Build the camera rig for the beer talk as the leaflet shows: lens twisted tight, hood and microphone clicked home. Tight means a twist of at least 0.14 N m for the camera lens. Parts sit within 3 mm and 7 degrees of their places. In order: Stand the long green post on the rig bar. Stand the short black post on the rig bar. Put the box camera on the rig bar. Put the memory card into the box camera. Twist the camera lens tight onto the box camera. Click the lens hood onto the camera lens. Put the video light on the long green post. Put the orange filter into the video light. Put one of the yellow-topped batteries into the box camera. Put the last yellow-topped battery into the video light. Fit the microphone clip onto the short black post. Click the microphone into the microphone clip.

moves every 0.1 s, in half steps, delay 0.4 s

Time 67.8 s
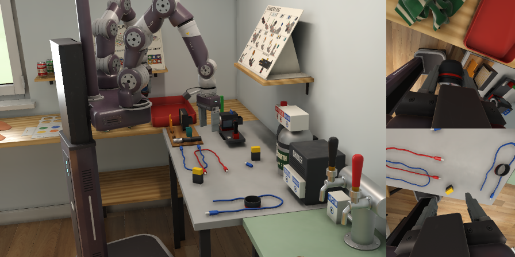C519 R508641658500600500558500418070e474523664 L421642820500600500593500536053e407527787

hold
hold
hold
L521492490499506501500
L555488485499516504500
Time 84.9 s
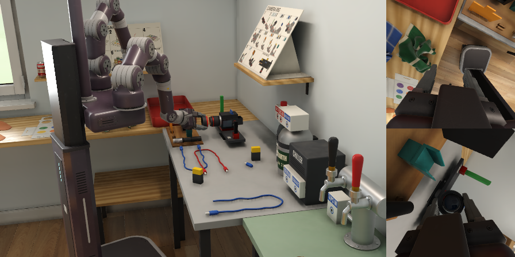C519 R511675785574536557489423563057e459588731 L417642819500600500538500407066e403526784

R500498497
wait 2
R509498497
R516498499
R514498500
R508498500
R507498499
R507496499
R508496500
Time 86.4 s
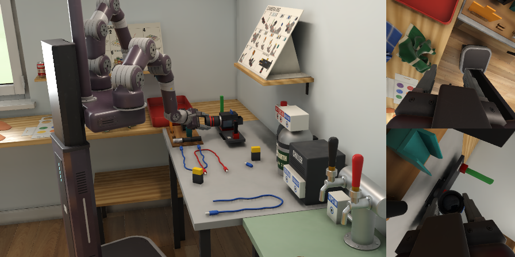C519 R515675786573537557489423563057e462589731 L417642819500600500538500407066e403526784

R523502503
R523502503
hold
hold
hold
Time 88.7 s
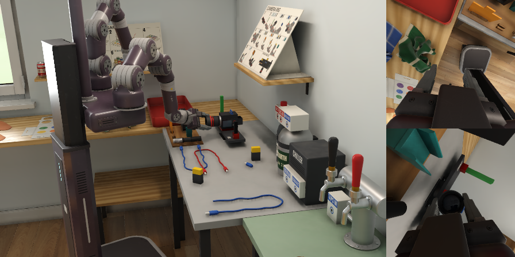C519 R515675786574536557489423563057e462589731 L417642819500600500538500407066e403526784

R490496496
R487496496
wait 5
R487496496500500500514 L472498497500490500500
R485494493 L443498496500478500500
R472488480 L411498497500466500500
R465482470 L391498497500456500500
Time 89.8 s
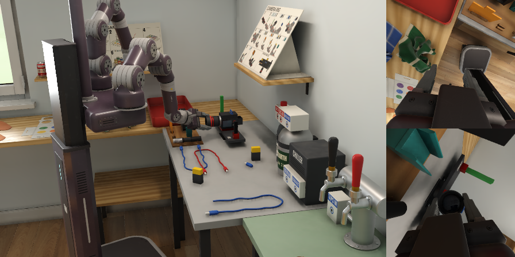C519 R515675786574536557489423563057e462589731 L417642819500600500538500407066e402526783

R460482455503506509500 L380500497501450501500
R461484443507512519500e475460483 L377498497500450503500e469502499
R479488426512524530500 L374498496500450503500e443502502
R499492412518534541500 L373498495500450503500
R510492401519540548500 L376498495500450503500
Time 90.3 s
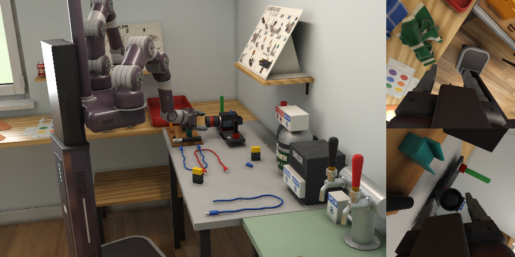C519 R507672780574538556492423563071e458583730 L394642819501600500566499425066e391525783

R516490393519544548500 L384498498500454503500
R520486386519546546500 L408498497500464503500
R519484379519548546500 L435498496500474503500
R518480374516548546500 L465498498500486503500
R515478372515550544500e523434417 Le496502501
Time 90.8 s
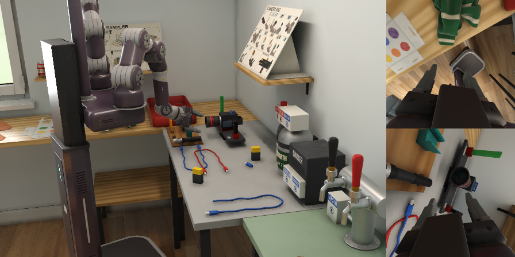C519 R506670760571555543532419549071e459568721 L364642818501600500590499457066e376526784

R512476369513552543500e516438413 Le501500499
R507474366512554541500
R504470363509554538500
R499468364509556538500
R495466366506556538500
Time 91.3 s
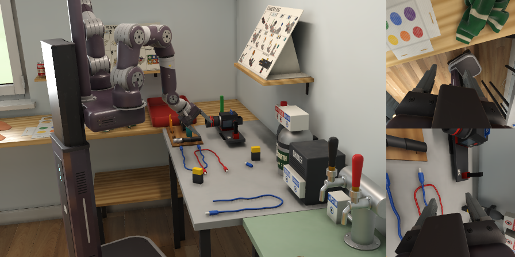C519 R510664724557579524579440508071e466551700 L353642818501600500596499472066e372528784

R494464367504556538500
R491460370504558538500
R488458375504558538500
R488460381502556537500e526458450
R491460390498552535500e509484472 Le499498501
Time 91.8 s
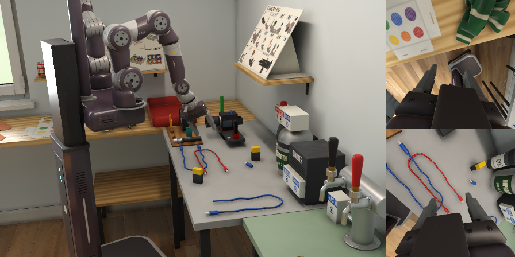C519 R509655690534594508588472461071e464537678 L353642818500600500596500472066e372528784

R496462412495542530500
R502468442498530521500
R505484470498516513500
hold
R503498497
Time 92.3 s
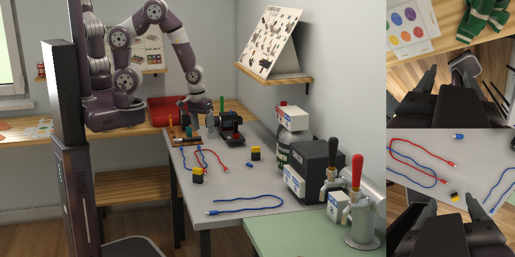C519 R507644662505600501565497424071e467528666 L353642818500600500596500472066e371527784

hold
hold
hold
R500502500
R501502501 L501500499
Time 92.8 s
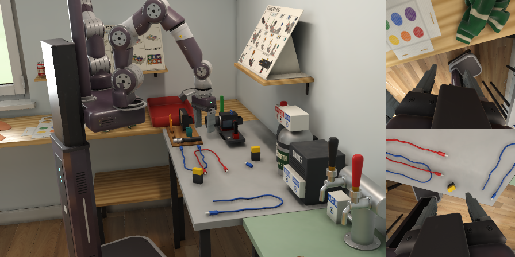C519 R508642658500600500559500419071e468527664 L353642818500600500596500472066e371527784

hold
hold
hold
B502500497
B507498489
B513497477
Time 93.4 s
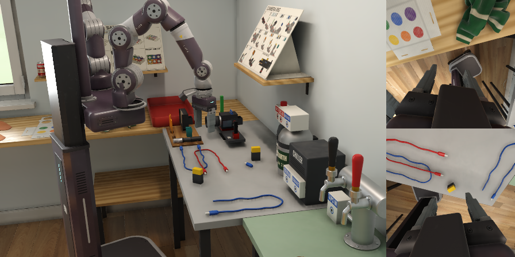C519 R508642658500600500559500420071e468528665 L353642818500600500596500472066e371527784

B520495464
B526493452
L506498500 B532491443
B536490435
B539489429
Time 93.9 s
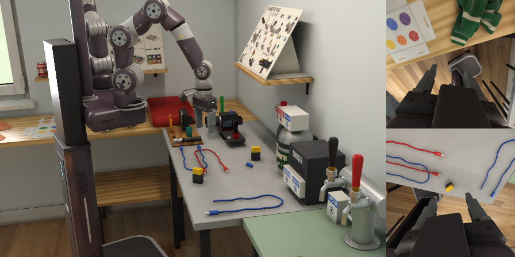C519 R509642653500600500554500416071e471528662 L365642822501600500594499466066e382527788

B541488424
B542487422
B542487422
B541487425
B539488429
